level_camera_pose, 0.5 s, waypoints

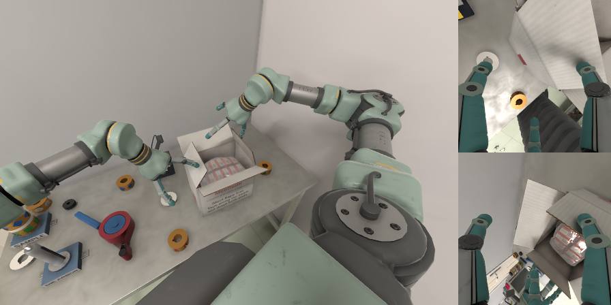R -22 387 554, -50 80 33, 22 48 -85, 142, tips 0 -83 146, 72 41 146, -71 41 147. L -180 474 369, 38 91 19, 81 -42 41, 142, tips 0 81 147, 71 -41 147, -71 -41 147. Base. Head -41 43. Camera 1481, 0 69 73, 100 0 0
R494597389450580533522548415142t500500500i500500500m500500500 L455619342538591519581458541142t500500500i500500500m500500500 B500500500 E500500

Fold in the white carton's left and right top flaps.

R483610384467585542533552421142t500501500i495501501 L463631344537591519580458543142t500502499
